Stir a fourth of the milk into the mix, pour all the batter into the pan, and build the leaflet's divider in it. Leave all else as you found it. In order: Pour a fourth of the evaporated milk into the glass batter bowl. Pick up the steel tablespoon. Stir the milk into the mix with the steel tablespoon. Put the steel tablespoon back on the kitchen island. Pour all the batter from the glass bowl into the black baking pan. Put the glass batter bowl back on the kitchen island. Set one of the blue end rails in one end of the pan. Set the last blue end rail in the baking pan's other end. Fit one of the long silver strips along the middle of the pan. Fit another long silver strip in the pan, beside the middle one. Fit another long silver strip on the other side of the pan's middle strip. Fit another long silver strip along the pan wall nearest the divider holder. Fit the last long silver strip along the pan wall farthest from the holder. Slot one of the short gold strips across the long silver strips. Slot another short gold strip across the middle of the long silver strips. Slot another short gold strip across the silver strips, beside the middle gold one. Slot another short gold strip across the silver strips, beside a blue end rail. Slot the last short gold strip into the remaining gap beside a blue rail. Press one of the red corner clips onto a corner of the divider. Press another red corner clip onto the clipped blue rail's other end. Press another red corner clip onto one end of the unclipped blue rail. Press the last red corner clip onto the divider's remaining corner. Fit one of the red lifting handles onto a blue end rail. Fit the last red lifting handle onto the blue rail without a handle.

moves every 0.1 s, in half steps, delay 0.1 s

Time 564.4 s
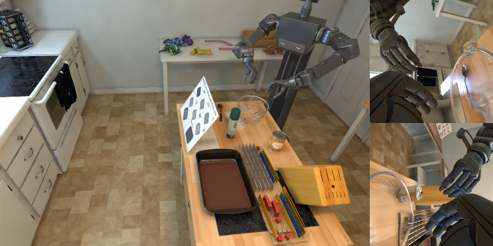C540 R606679575462579453567488426036t513515604i518563605m503564605r489564602l477566591e613672680 L634679539444580476553512416036t513485604i518436606m503436605r489436602l477434591e730617559

hold
hold
hold
hold
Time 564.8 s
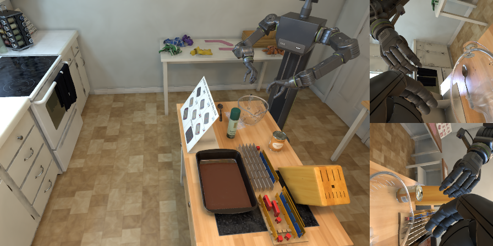C540 R606679575462579453567488426036t513515604i518563605m503564605r489564602l477566591e613672680 L634679539444580476553512416036t513485604i518436606m503436605r489436602l477434591e730617559

hold
hold
hold
hold
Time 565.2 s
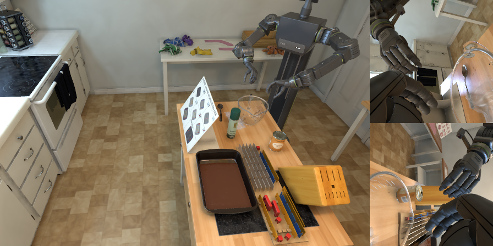C540 R606679575462579453567488426036t513515604i518563605m503564605r489564602l477566591e613672680 L634679539444580476553512416036t513485604i518436606m503436605r489436602l477434591e730617559

hold
hold
hold
hold
